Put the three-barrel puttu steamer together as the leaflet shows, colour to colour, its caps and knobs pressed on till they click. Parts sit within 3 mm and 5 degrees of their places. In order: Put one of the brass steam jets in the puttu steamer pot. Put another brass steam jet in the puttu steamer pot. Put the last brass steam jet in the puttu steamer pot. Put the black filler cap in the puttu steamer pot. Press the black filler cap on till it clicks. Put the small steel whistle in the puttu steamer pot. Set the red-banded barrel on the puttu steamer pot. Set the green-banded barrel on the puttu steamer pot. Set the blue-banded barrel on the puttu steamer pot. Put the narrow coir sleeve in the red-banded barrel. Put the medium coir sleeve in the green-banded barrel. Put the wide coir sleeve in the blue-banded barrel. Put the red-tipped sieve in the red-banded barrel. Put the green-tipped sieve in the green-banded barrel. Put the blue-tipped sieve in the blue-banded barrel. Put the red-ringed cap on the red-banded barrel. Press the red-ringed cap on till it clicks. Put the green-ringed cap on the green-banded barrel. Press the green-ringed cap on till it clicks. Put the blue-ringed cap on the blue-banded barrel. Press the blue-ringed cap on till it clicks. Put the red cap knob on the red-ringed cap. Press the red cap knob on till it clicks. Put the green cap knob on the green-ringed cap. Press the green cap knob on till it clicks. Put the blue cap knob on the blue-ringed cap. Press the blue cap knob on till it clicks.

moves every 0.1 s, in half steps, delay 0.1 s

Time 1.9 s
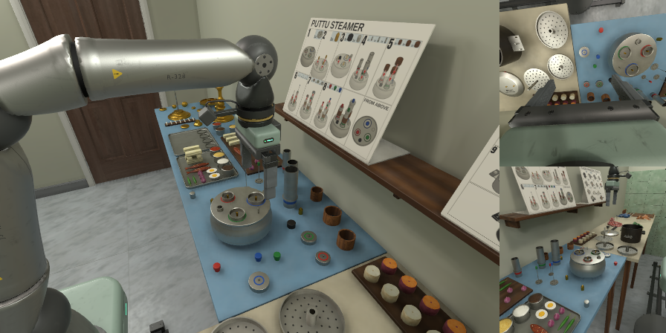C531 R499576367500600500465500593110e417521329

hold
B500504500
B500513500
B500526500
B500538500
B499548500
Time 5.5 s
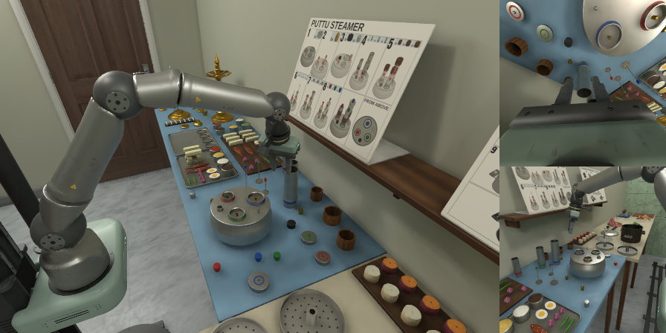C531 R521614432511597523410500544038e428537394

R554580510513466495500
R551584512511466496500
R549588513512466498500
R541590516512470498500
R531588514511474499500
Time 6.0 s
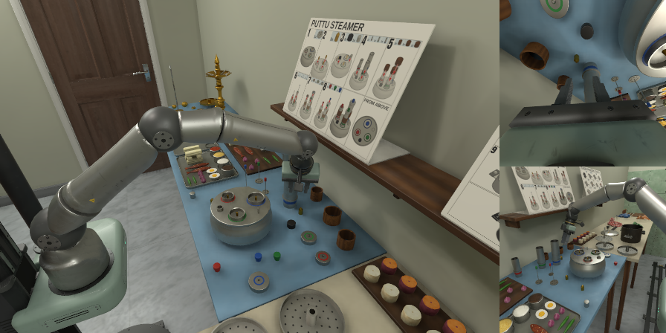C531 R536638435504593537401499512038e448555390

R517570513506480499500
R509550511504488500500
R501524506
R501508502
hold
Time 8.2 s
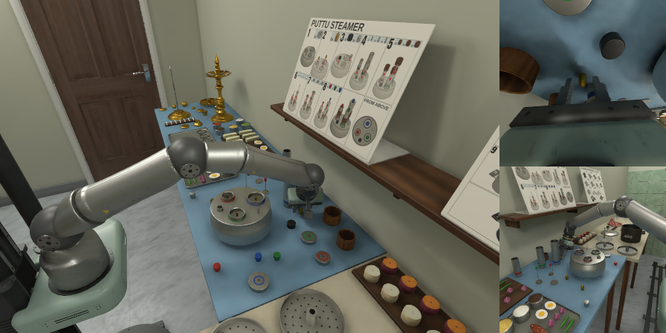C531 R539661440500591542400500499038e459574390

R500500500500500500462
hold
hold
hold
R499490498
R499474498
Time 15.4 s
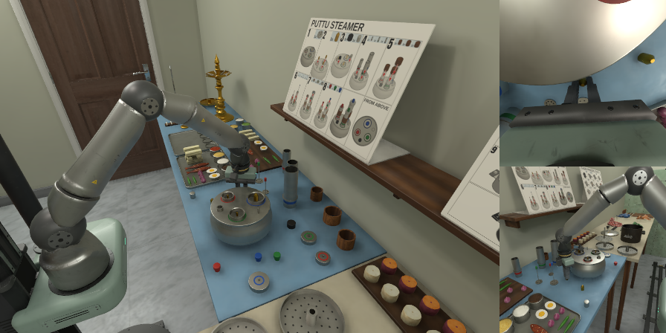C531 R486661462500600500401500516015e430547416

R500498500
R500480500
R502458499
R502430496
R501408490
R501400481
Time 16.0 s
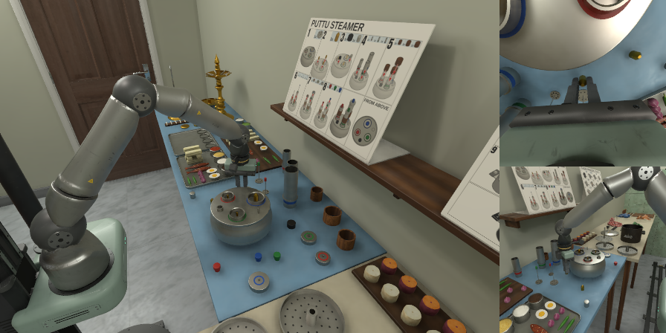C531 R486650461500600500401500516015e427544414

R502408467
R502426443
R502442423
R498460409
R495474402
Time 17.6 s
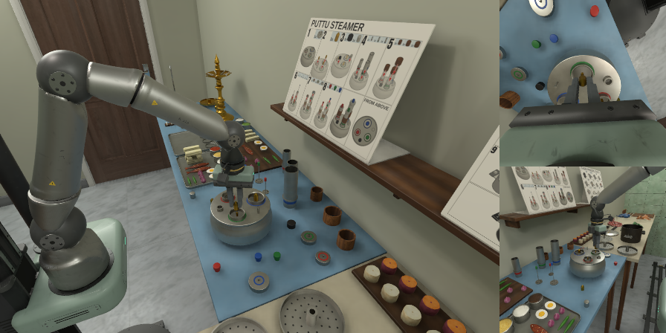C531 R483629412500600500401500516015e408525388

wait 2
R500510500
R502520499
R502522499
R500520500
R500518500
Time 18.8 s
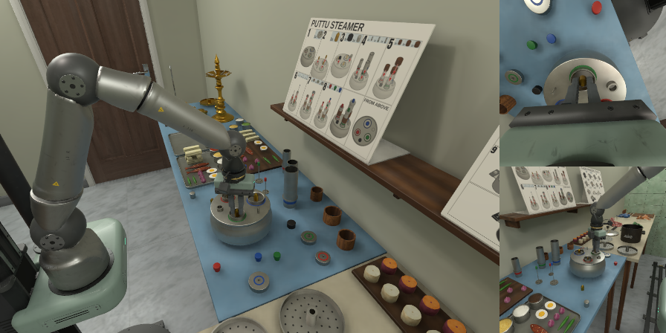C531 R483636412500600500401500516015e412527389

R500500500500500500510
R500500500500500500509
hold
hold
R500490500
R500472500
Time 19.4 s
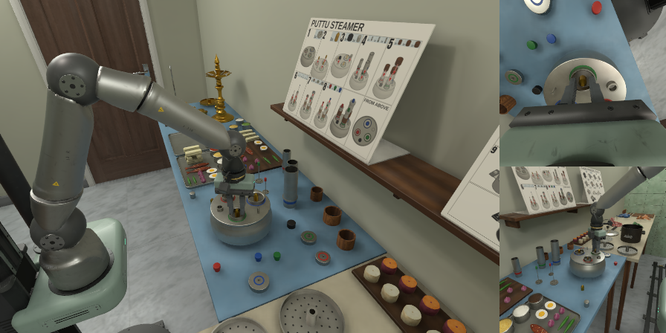C531 R483636412500600500401500516024e412527389

R490460515500506500500
R472460536500514500500
R457470557500520500514
R446486570500524500500
R441500578500528500500
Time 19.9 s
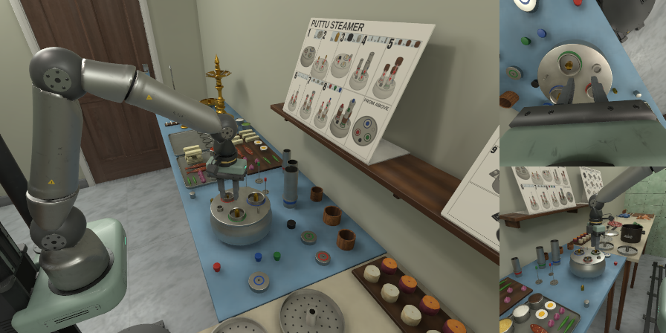C531 R476627421500600500404500527038e405524389

R442508579500532500500
R444516580500534500500
R448524583500534500500
R455538579500532500500
R468554573500532500500
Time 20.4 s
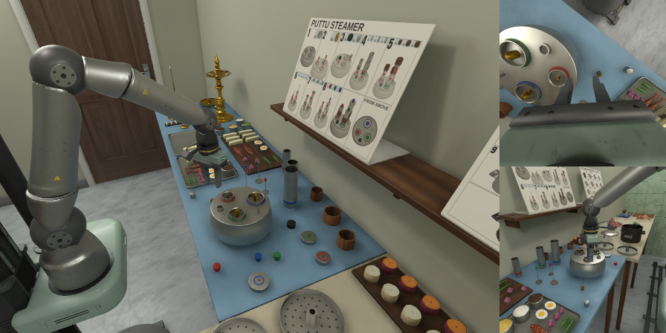C531 R461631444500600499417501555038e401524396

R478568563501530502500e526524557
R487578549503526501500e528528558
R491572533502522499500e528526544
R497554515500514500500
R499532505500506500500
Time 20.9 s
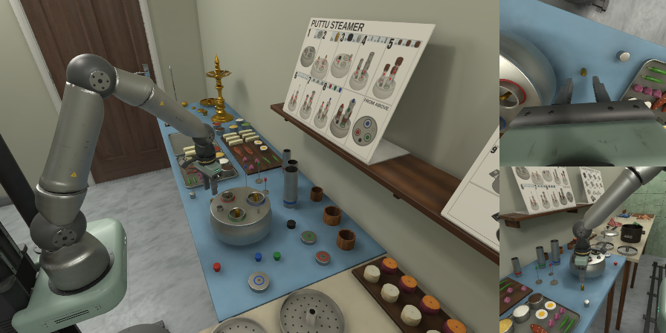C531 R456650457500600499433500574038e408530410

R499514503
R500504500502502499500
hold
R502498499500500500500
R500498500
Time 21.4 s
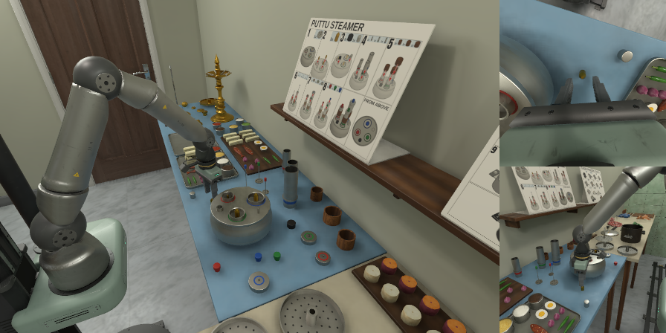C531 R456653458500600500435500576038e410532412

hold
hold
hold
R500508500
R500518500
R502528499
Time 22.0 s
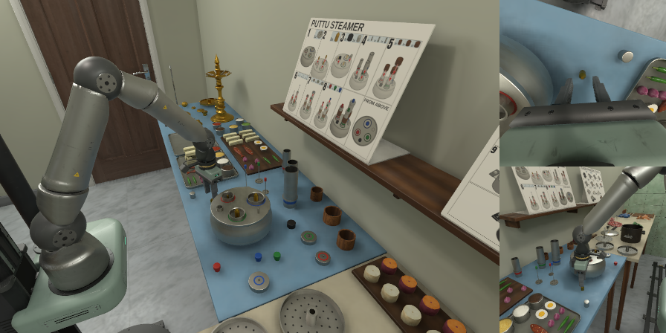C531 R456654458500600500435500576038e410532412

R501532497
R500528500
R500520500
R500510500
hold
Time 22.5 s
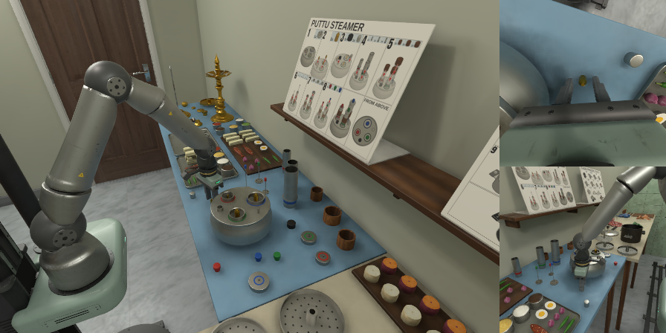C531 R456661458500600500435500576038e413535415

hold
R500500500500498500462
hold
R500500500500500500500
hold
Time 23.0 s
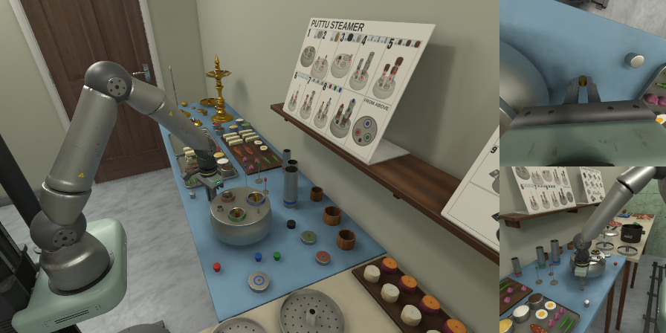C531 R457661458500600500434500575015e413535415

R500490500
R500472500
R502446496
R507422492
R515410482
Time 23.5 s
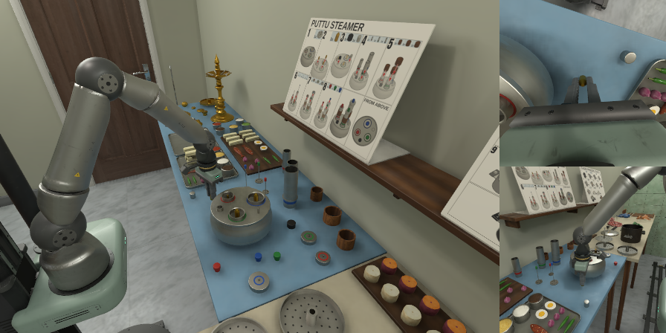C531 R457653457500600500434500575015e411533412

R525410467
R536422454
R546436444
R551450436
R552462434
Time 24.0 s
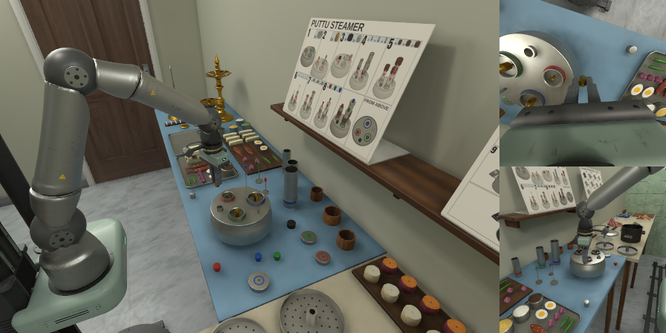C531 R466631445500600500434500575015e403526400

R543482446
R529506465
R515516482
R507510492
hold
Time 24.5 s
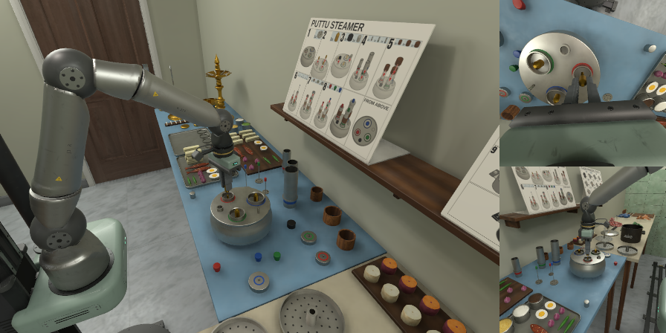C531 R475629434500600500434500575015e405526396

hold
hold
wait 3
R499510503
R499520503
R498524501
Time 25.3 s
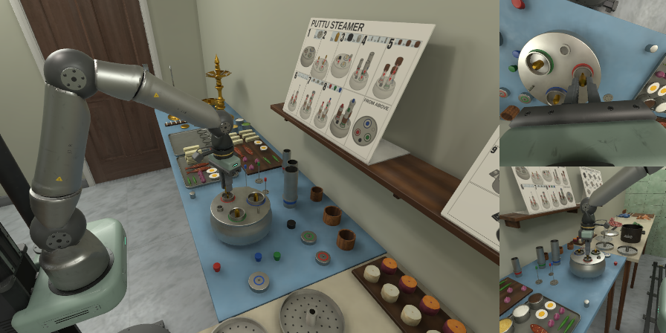C531 R475631434500600500434500575015e406526397

R500520500
R500518500
R498518501
hold
hold
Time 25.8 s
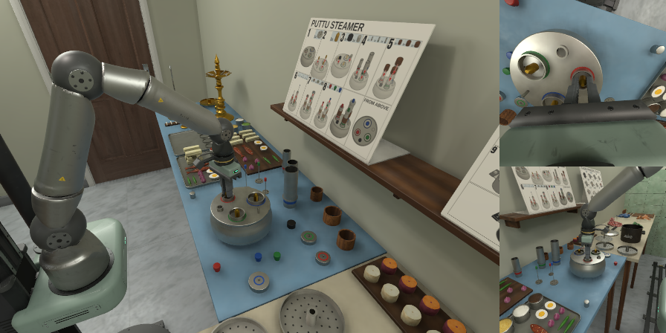C531 R475636434500600500434500575015e408527398

R500500500
hold
R500500500500500500510
R500500500500500500509
hold
R500500500
R500496500
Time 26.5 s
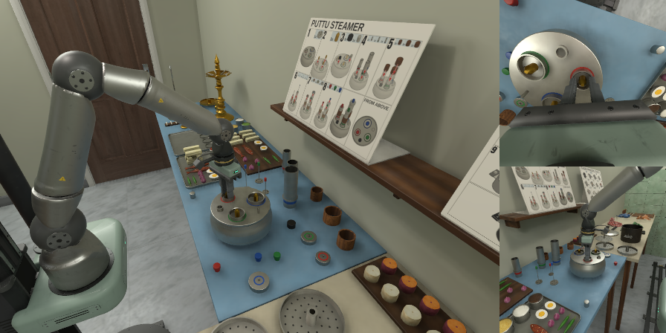C531 R475636434500600500434500575024e408527398

R500480500
R506462499500502500500
R531458494500504500500
R563464489500508500524
R588478484500512500500
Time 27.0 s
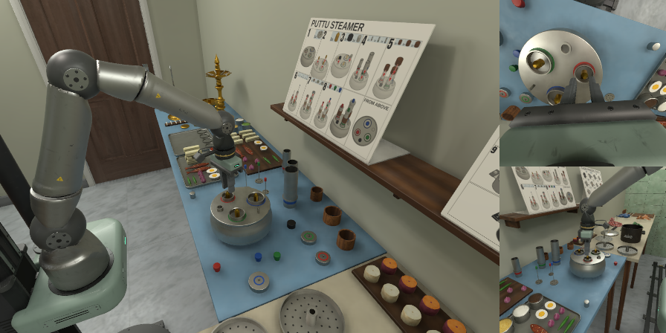C531 R477629434500600500435500576024e407527397

R599492480500514500500
R603504478500516500500
R602512481500516500500
R600522482500516500500
R596534482502516499500
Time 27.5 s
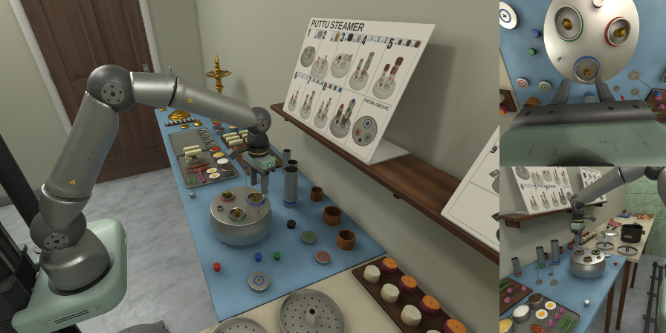C531 R504628429499600500446500584048e425536400

R587552483501516497500
R573568486499516498500
R552584491500514500500
R533588493502512499500
R516570496501510497500
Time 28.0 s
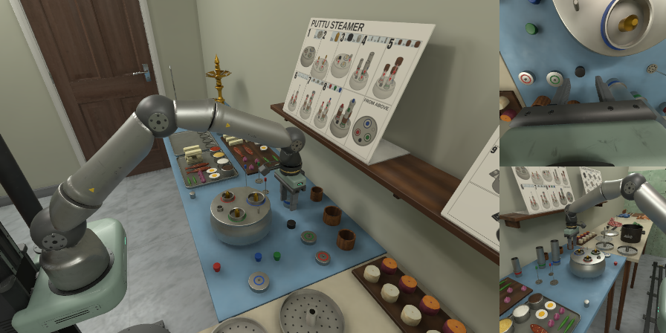C531 R526644424499600500460500592048e444554403

R506548499499506498500
R501526502
hold
R500500500
hold
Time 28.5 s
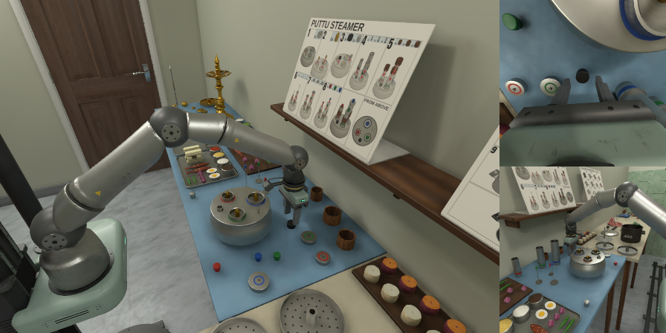C531 R528655424500600500464500593048e448560404

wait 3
R500508500
R500516500
R500526500
R500530500502500499500
R500526500
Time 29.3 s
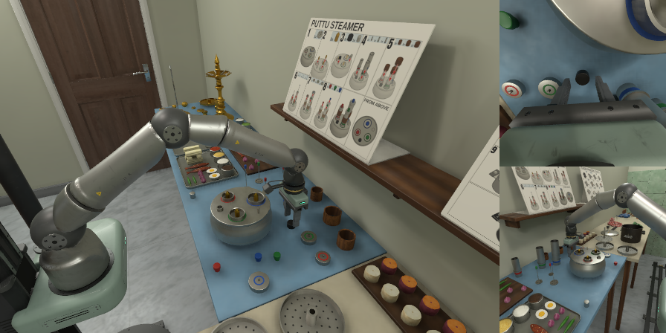C531 R528659424500600500464500593048e449561404

R502518499
R500510500
hold
hold
R500500500500500500460
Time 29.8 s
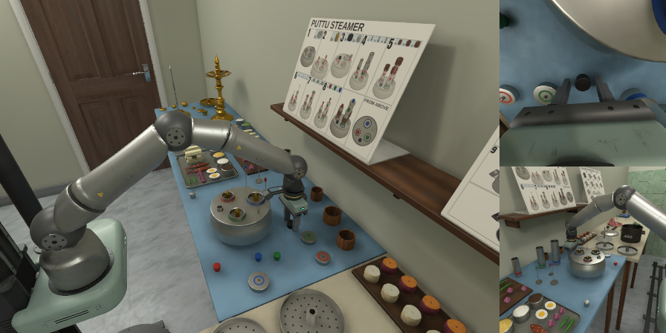C531 R528663424500600500464500593048e450563404

R500500500500500500460
R500500500500500500471
hold
R500496500
R500476500
R498452501
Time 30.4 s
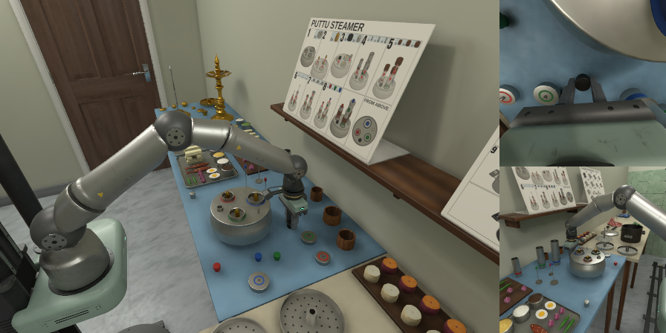C531 R528663424500600501464500593029e450563404

R490424499
R478406499
R459402496
R441412494
R424426493
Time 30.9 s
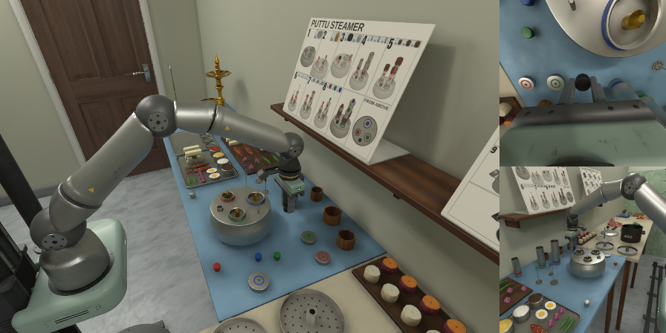C531 R523642423501600501464500593029e441550402

R410444492
R399462493
R394474492
R392484493
R393492490
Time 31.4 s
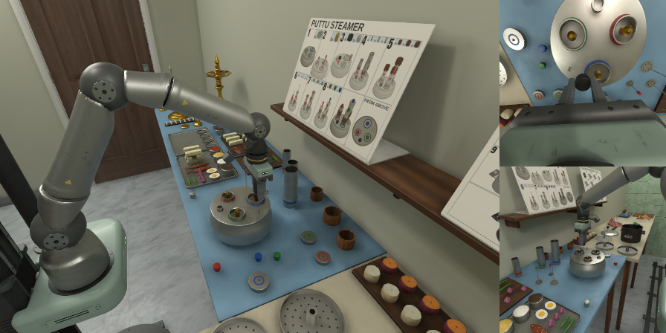C531 R498627421501600501464500593029e418532397

R394502492
R401510492
R430522494
R461528497
R484520500
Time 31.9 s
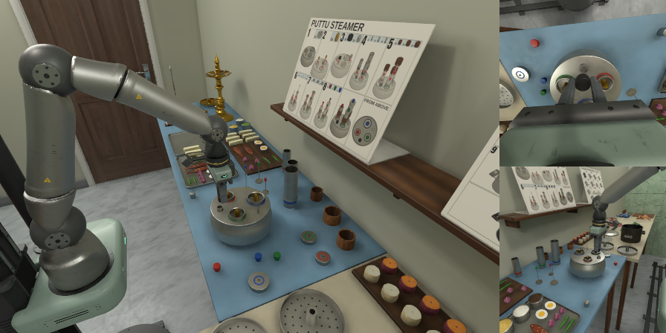C531 R471629419501600501464500593029e399523391

R496508500
hold
hold
hold
hold
hold
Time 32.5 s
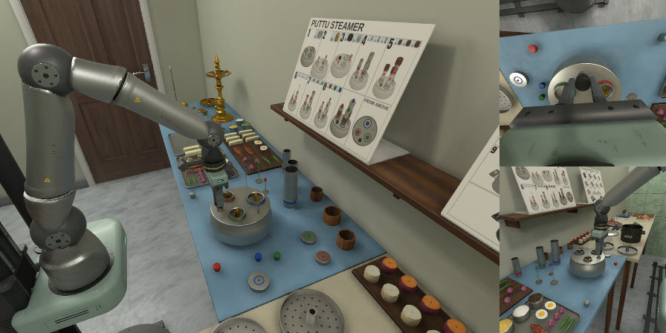C531 R469632419500600501464500593029e399523391

R501508502
R503516501
R502518499
R500516500
R500514500
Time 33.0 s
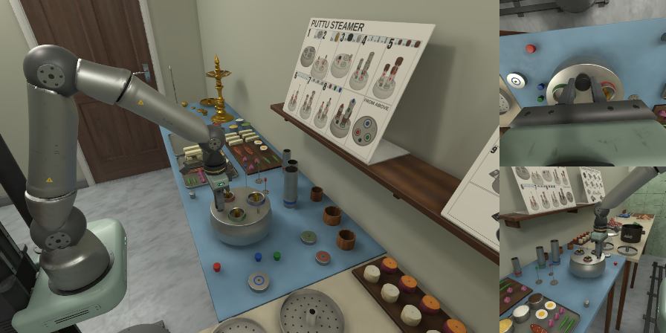C531 R469635419500600501464500593029e401523392

R500514500
hold
hold
hold
R500500500500500500510
R500500500500500500509
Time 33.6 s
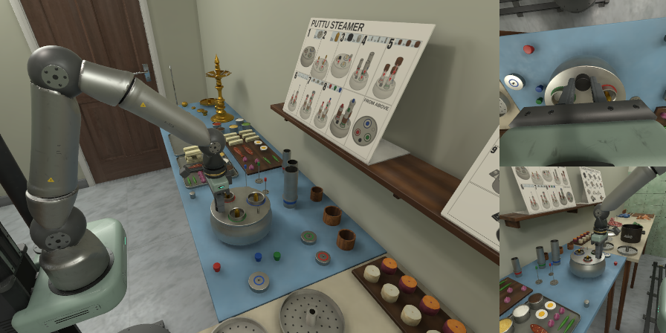C531 R469637419500600500464500593029e402524392

hold
hold
R500494500
R500480500
R500476500
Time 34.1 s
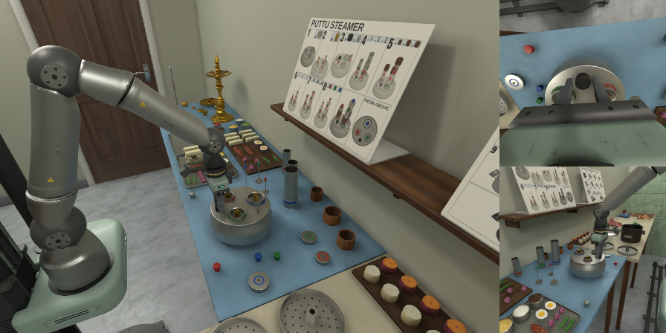C531 R469636419500600500464500593038e402524392

R500484500498500501500
R500492500
R500496500
R500498500
R500500500500500500462
